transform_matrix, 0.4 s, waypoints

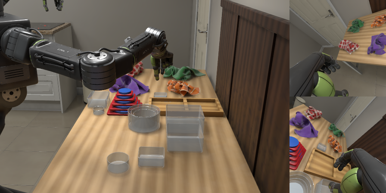R 518 -338 230, 15 11 -98, 81 56 19, 36, tips 15 21 124, 24 72 125, 7 73 126, -10 40 66, -21 39 60. L 398 371 446, 0 0 -100, -100 0 0, 55, tips 15 -12 124, 21 -82 126, 4 -82 125, -12 -83 122, -27 -84 109. Base. Camera -258 -1211 591, 58 72 -37, 78 -63 0
right matrix: -0.573 0.805 0.153 0.518 0.820 0.562 0.110 -0.338 0.002 0.189 -0.982 0.230; gripper: 0.036; thumb: 0.015 0.021 0.124; index: 0.024 0.072 0.125; middle: 0.007 0.073 0.126; ring: -0.010 0.040 0.066; little: -0.021 0.039 0.060
left matrix: 0.000 -1.000 -0.002 0.398 -1.000 0.000 0.000 0.371 0.000 0.002 -1.000 0.446; gripper: 0.055; thumb: 0.015 -0.012 0.124; index: 0.021 -0.082 0.126; middle: 0.004 -0.082 0.125; ring: -0.012 -0.083 0.122; little: -0.027 -0.084 0.109
base: 0.000 0.000 0.000

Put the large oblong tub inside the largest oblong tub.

right matrix: -0.749 0.662 -0.003 0.480 0.662 0.749 0.001 -0.343 0.003 -0.001 -1.000 0.244; index: 0.024 0.073 0.125
left middle: 0.004 -0.081 0.125; little: -0.028 -0.085 0.109
